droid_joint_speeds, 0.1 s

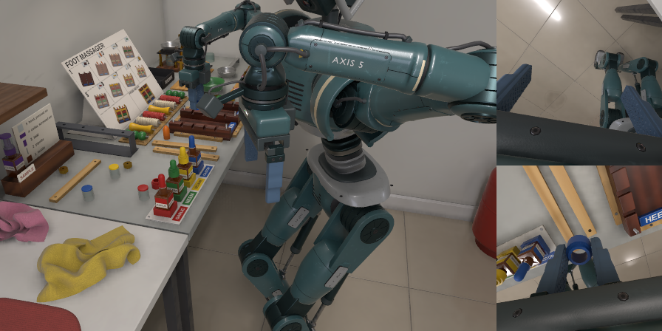R joints 82 88 -83 135 -90 90 -92, 301 -333 170, 0 0 -100, -65 -76 0, 29. L joints 16 119 5 114 125 -97 24, 305 397 373, 0 0 -100, 0 -100 0, 110. Torso joints 405. Base. Camera 475 952 753, -22 -82 -53, -97 25 1

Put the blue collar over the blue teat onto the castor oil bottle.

[0.01, -0.01, 0.01, 0.02, 0.00, 0.02, 0.03, 0.77, 0.04, -0.03, -0.04, 0.00, -0.02, -0.01, -0.02, 0.00, 0.000, 0.049, 0.133, -0.01]
